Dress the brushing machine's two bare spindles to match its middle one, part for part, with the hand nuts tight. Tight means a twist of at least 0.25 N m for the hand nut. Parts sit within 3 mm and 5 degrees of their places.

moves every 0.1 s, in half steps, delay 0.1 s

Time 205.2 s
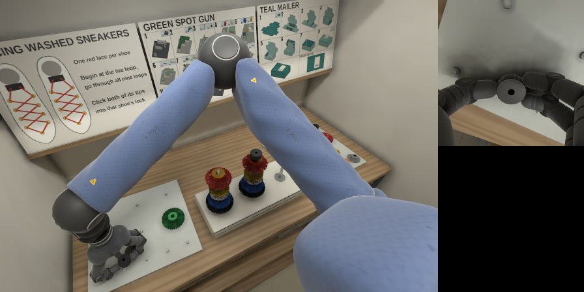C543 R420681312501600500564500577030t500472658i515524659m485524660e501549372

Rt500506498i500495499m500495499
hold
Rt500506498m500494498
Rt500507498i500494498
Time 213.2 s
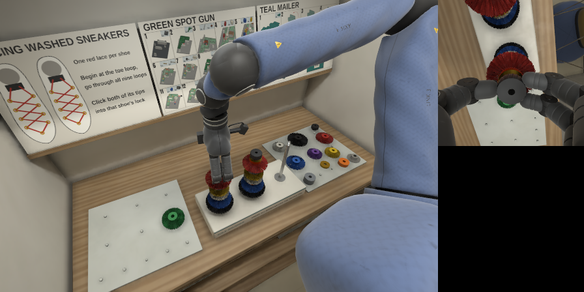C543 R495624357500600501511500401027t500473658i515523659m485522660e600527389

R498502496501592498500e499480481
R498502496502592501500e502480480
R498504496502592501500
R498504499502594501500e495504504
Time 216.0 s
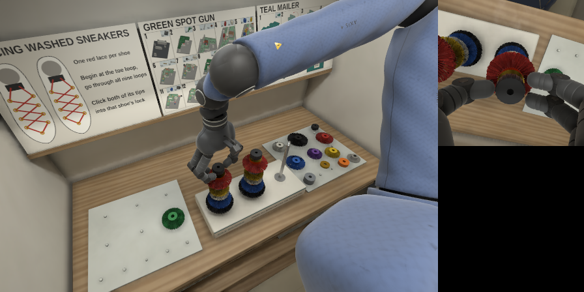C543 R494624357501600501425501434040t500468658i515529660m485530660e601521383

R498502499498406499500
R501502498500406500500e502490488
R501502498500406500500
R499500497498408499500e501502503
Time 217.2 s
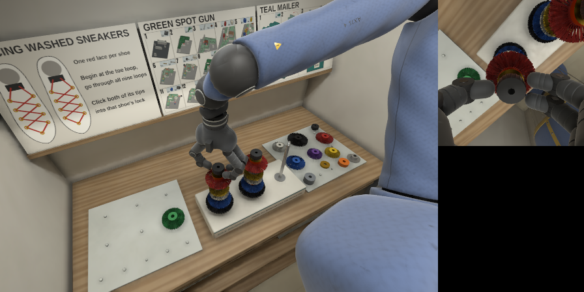C543 R494624357501600501596499471039t500468658i515529660m485530660e602518379

R498500499498406499500e505488487
R500500500498406499500
R501500498498406499500e505490487
R499502497497406501500
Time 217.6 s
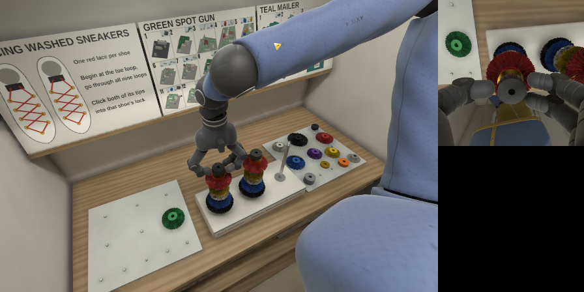C543 R494624357501600501591499541039t500468658i515529660m485530660e602515376

R498502499499406502500e504490489
R500500500500406500500
R501500498500406500500
R500502500498406499500e502492485
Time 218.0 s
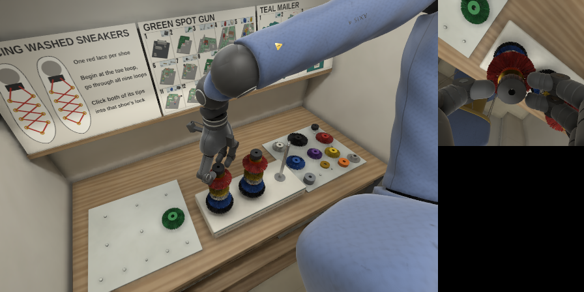C543 R494624357501600501543499590039t500468658i515529660m485530660e603513373

R500500500498406499500
R498500499498406499500e502488485
R498500499500408500500
R500500500500434500500
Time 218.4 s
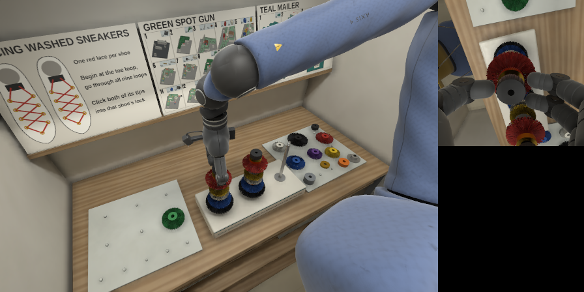C543 R494624357501600501473499596039t500468658i515529660m485530660e603511370

R501502498500472500500
hold
hold
R499498497497500501500t500503500i500499500m500498500
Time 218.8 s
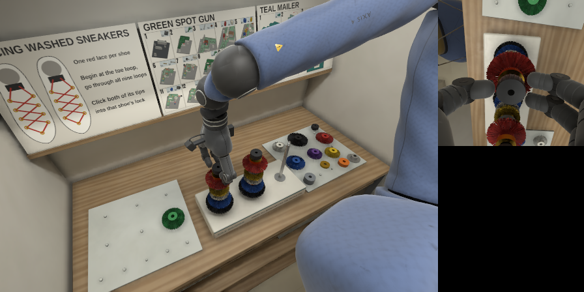C543 R494625357501600501454499589039t500468658i515529660m485530660e603511370

Rt500506500i500495500m500495500e506514517
hold
Ri500495500m500495500
Rt500498500i500495500m500495500
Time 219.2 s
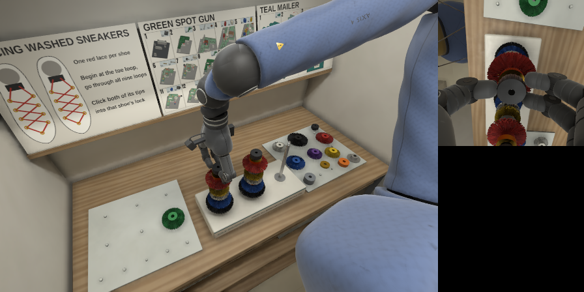C543 R494624357500600500453500589031t500472658i515525660m485526660e604512372

Rm500499500
R500500500t500500499i500499499m500499499
R501500498500502500500t500506498i500498499m500497498
R499500497500510500500t500509496i500496497m500494497e501514519
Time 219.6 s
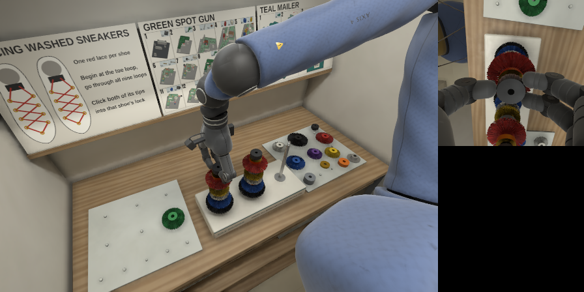C543 R494624357500600500454500589031t500471658i515523660m485525660e604512372

R499500497500524500500t500506498i500496498m500495498
R500502500500552500500t500507498i500494498m500493498
R500500500500580500500i500494498m500493498
R500500500500592500500t500508497i500493497m500492497e499508511
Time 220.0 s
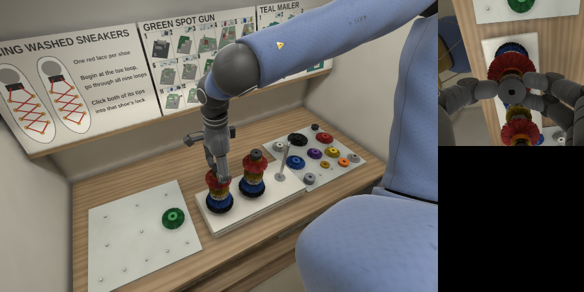C543 R494624357500600500481500598028t500473658i515523660m485525660e604515375

R501502498501594498500i500492497m500491497
R499502497501594498500t500509496e497508510
R501502498500594500500
R501502498500594500500e501510510
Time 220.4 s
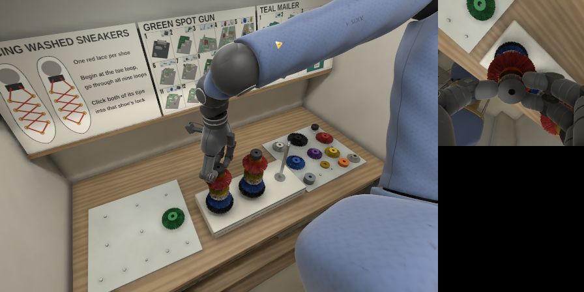C543 R494624357500600500549500587028t500474658i515523660m485524660e603517378

R502502497500596500500
R500502496500594500500
R500502496500572500500e498506508
R500502496501548498500
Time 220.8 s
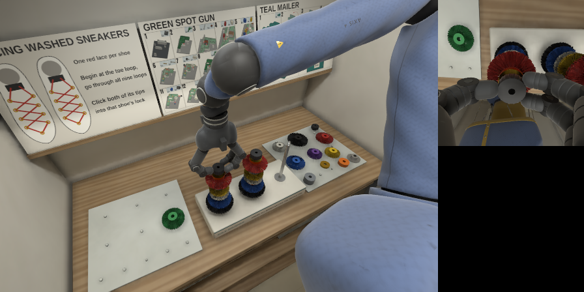C543 R494624357500600499594500535028t500474658i515523660m485524660e603520381

R500502496502534501500
R500502496500532500500
R500502496500532500500
R500502496500530500500
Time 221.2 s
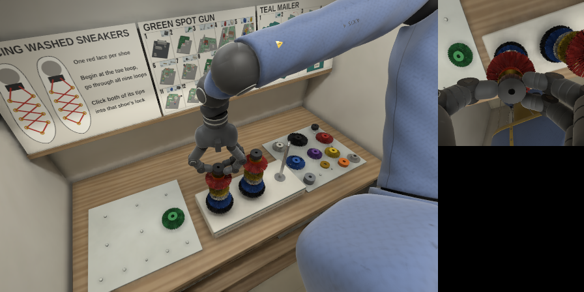C543 R494624357500600500600500508028t500474658i515523660m485524660e602520381

R500502496502534501500e503500499
R500502496502556501500
R500502496500578500500e502494492
R500502496500588500500
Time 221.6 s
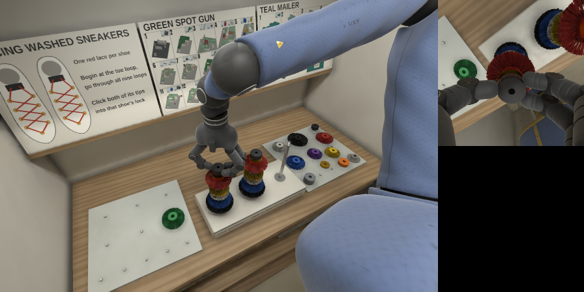C543 R494624357500600500596500472028t500474658i515523660m485524660e602521382

R498502495503592499500e499502502
R498502495500594500500
R498502495500594500500e498506508
R498502495501594498500
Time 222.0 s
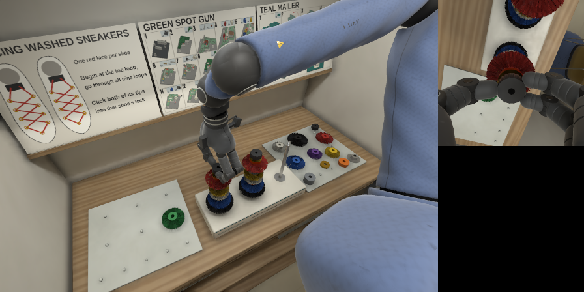C543 R495624357500600499556499417027t500473658i515523660m485523660e603522383

R498502495503594499500e494506506
R498502495503594499500
R498502495501594498500e496506507
R498502496500594500500
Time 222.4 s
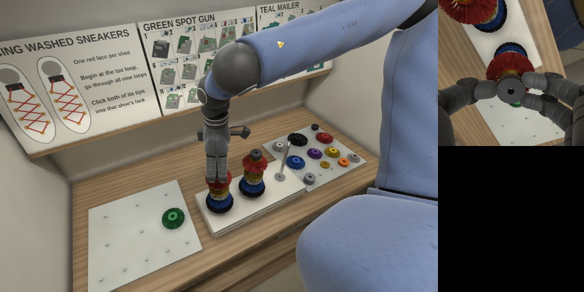C543 R495624357500600500488500401028t500473658i515522660m485523660e602523384

R498502496501596498500e495506509
R498502496501596498500
R498502496501594498500e493506508
R498502496501594498500
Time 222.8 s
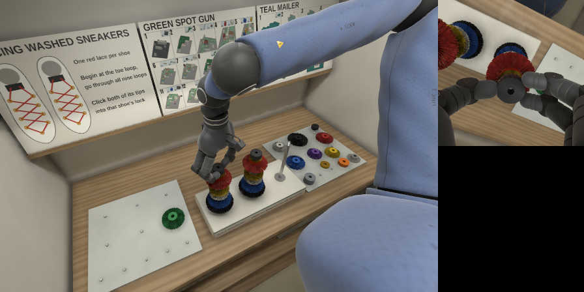C543 R495624357500600500425500433028t500473658i515522660m485523660e602525386

R498502496501594498500e494504506
R498502496501594498500
R498502496501594498500e494506506
R498502496501594498500
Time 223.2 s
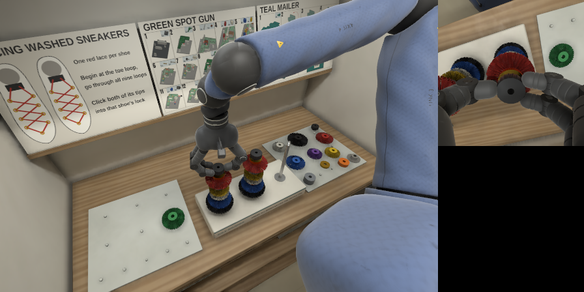C543 R495624357500600500400500498028t500473658i515522660m485523660e601527388

R499502497501594498500t500509497i500493496e494506506
R499502497501582498500
R499502497501548498500
hold
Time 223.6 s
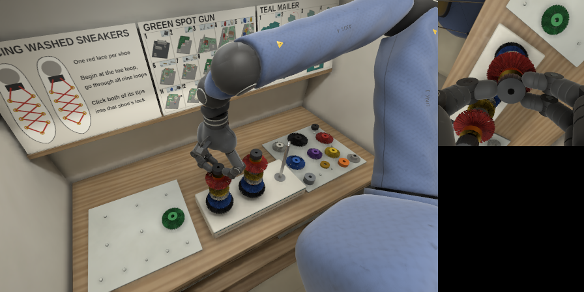C543 R495624357500600500418500558028t500473658i515523660m485523660e601528390

hold
R498500496t500508497m500493496e503490490
R498500496500498500500t500504499i500497499m500497499e506480481
R499498497500488500500t500499500i500501500m500501500e508474474
